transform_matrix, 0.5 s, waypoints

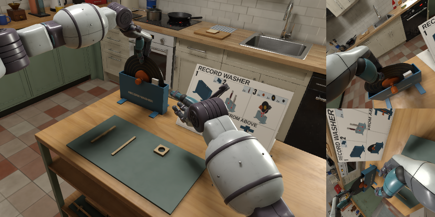R 782 158 238, 33 94 0, 39 -14 -91, 44, tips 21 26 154, 30 90 155, 6 90 154. L 967 481 257, 4 -1 -100, -100 -4 -4, 0, tips 21 -48 153, 28 -64 154, 5 -64 155. Base. Camera 138 -236 698, 68 48 -55, 60 -80 5
right matrix: 0.856 0.395 0.334 0.782 -0.303 -0.141 0.943 0.158 0.419 -0.908 -0.002 0.238; gripper: 0.044; thumb: 0.021 0.026 0.154; index: 0.030 0.090 0.155; middle: 0.006 0.090 0.154
left matrix: 0.039 -0.998 0.043 0.967 -0.999 -0.039 -0.011 0.481 0.012 -0.043 -0.999 0.257; gripper: 0.000; thumb: 0.021 -0.048 0.153; index: 0.028 -0.064 0.154; middle: 0.005 -0.064 0.155
base: 0.000 0.000 0.000

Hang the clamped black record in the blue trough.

right matrix: 0.856 0.395 0.334 0.782 -0.303 -0.142 0.943 0.158 0.420 -0.908 -0.002 0.238; gripper: 0.045; middle: 0.006 0.091 0.154
left matrix: 0.038 -0.998 0.042 0.966 -0.999 -0.039 -0.011 0.480 0.013 -0.041 -0.999 0.244; thumb: 0.024 -0.075 0.142; index: 0.029 -0.047 0.147; middle: 0.006 -0.057 0.151
